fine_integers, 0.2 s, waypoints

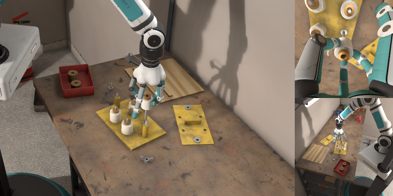R 562 80 122, 0 0 -100, 100 -5 0, 32, tips 0 -24 146, 89 -29 145, 14 20 146, -15 20 146, -94 -30 144. Base. Camera 583 -946 948, -2 78 -62, 100 7 7
56159,8047,12180,22726,21666,-31,3235,0,-2362,14607,8913,-2876,14464,1411,1977,14578,-1479,1968,14647,-9437,-3036,14361,0,0,0

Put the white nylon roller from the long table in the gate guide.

56108,8019,11140,22719,21669,-34,1740,0,-330,13516,8877,-2873,14479,331,483,13636,-315,376,13643,-9865,-3229,14017,-2,14,1
